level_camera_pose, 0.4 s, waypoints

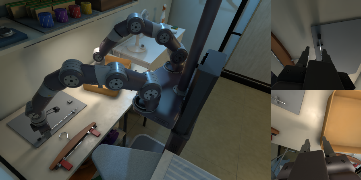R -175 718 832, -1 100 0, -6 0 100, 44. L -421 799 494, -8 99 11, -64 -14 75, 44. Base. Camera 1678, 5 67 74, 100 -8 0
R456679458499600500494500600044 L395700374492599511436486575044 B500500500

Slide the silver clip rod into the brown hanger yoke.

R456680458499600500494500600044 L385700366486599507415485550044
